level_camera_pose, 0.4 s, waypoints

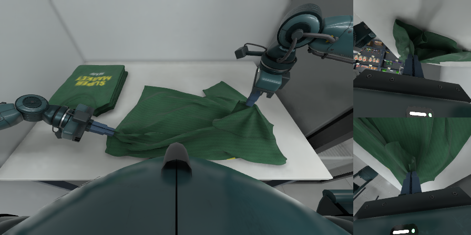R 238 301 301, 1 100 3, 44 -3 90, 3. L -236 403 249, 79 61 1, 1 -2 100, 3. Base. Head 0 52. Camera 1279, 0 79 62, 100 0 0
R559575325501600503544497590003 L441601312579561501501498600003 B500500500 E500500

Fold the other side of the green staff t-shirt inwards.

R560563321502599510537490592000 L439588311576565501500497600000
